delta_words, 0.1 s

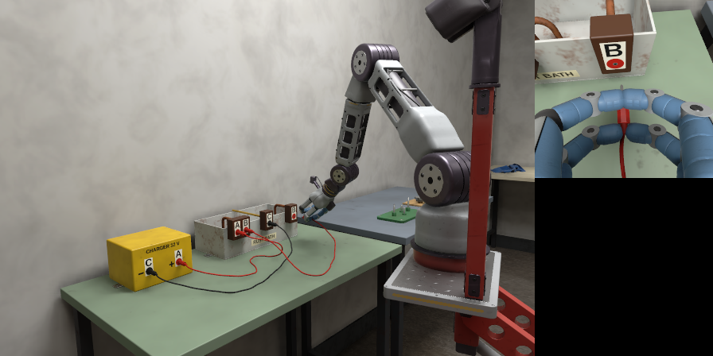R 141 377 1529, -46 71 53, 75 -1 66, 0, tips 18 -5 131, 18 4 132, -18 9 131, -18 -9 131. Base. Camera 481, 0 15 99, 100 3 0

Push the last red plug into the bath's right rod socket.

R left 15 down 1 away 9 ccw 2t500520483i500469472m500471476r500529476 B500500500
